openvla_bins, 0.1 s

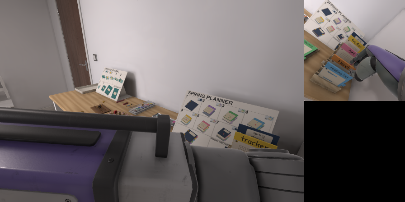R 235 196 337, 18 81 55, 66 -52 55, 16, tips 15 32 122, 24 63 123, 7 63 123, -8 31 78, -18 32 70. Base. Camera 517, 1 -92 -38

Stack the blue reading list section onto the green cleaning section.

128 129 128 128 128 128 44 128 128 128 128 128 128 128 128 128 128 128 128 128 128 128 128 128 128
